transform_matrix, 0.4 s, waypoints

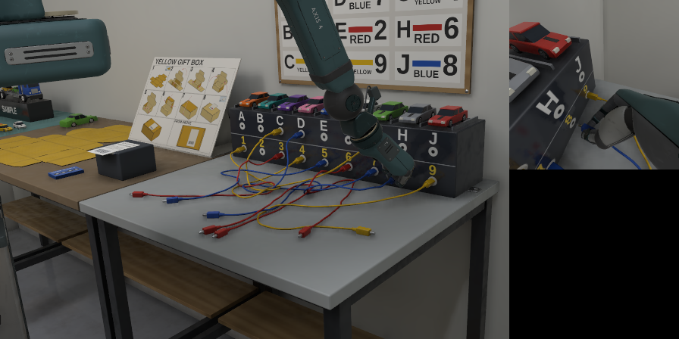R 713 -23 36, 42 56 -71, 37 -83 -43, 1, tips 17 36 124, 16 57 126, 7 45 63. Base. Camera -28 -909 407, 41 87 -28, 89 -44 -7
matrix: 0.829 0.366 0.422 0.713 0.080 -0.825 0.559 -0.023 0.553 -0.430 -0.714 0.036; gripper: 0.001; thumb: 0.017 0.036 0.124; index: 0.016 0.057 0.126; middle: 0.007 0.045 0.063
base: 0.000 0.000 0.000

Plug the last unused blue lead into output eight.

matrix: 0.795 0.417 0.440 0.720 0.126 -0.823 0.554 -0.021 0.593 -0.385 -0.707 0.035; gripper: 0.000; thumb: 0.019 0.048 0.121; index: 0.018 0.045 0.122
base: 0.000 0.000 -0.001
